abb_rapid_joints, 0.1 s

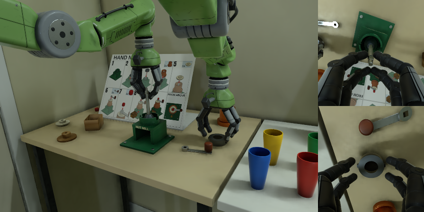R joints -7 42 18 17 153 92 81, 643 -132 835, -1 0 -100, 20 98 0, 58, tips 18 -37 147, 18 37 147, -18 37 147, -18 -37 147. L joints -11 23 37 46 49 -133 -20, 609 93 961, 1 0 -100, -16 99 0, 9, tips 18 12 146, 18 -13 146, -18 -7 147, -18 7 147. Torso joints 786. Base. Camera -73 -294 1160, 85 44 -30, 44 -90 -6
T_ROB_R: MoveAbsJ [-6.7,41.9,17.9,17.1,152.8,91.9,80.9], vmax, fine, tool0;
T_ROB_R: g_MoveTo 58.1;
T_ROB_R: Set_thumb [18.4,-37.2,146.5];
T_ROB_R: Set_index [18.4,36.9,146.8];
T_ROB_R: Set_middle [-18.4,36.9,146.8];
T_ROB_R: Set_ring [-18.4,-37.3,146.6];
T_ROB_L: MoveAbsJ [-11.2,23.4,36.9,45.6,49.2,-133.4,-20.1], vmax, fine, tool0;
T_ROB_L: g_MoveTo 8.9;
T_ROB_L: Set_thumb [18.4,11.6,146.2];
T_ROB_L: Set_index [18.4,-13.3,146.0];
T_ROB_L: Set_middle [-18.4,-6.5,146.9];
T_ROB_L: Set_ring [-18.4,6.9,146.7];
Set_torso [785.7];
Set_base [0.0,0.0,0.0];

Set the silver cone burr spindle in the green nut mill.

T_ROB_R: MoveAbsJ [-6.7,44.6,13.4,16.8,154.1,88.8,82.2], vmax, fine, tool0;
T_ROB_R: g_MoveTo 49.6;
T_ROB_R: Set_thumb [18.4,-32.2,146.5];
T_ROB_R: Set_index [18.4,31.9,146.8];
T_ROB_R: Set_middle [-18.4,31.9,146.8];
T_ROB_R: Set_ring [-18.4,-32.3,146.6];
T_ROB_L: MoveAbsJ [-11.3,23.3,37.0,45.6,49.4,-133.5,-20.0], vmax, fine, tool0;
T_ROB_L: g_MoveTo 11.7;
T_ROB_L: Set_thumb [18.4,13.6,146.1];
T_ROB_L: Set_index [18.4,-15.4,146.0];
T_ROB_L: Set_middle [-18.4,-8.5,146.9];
T_ROB_L: Set_ring [-18.4,8.9,146.7];
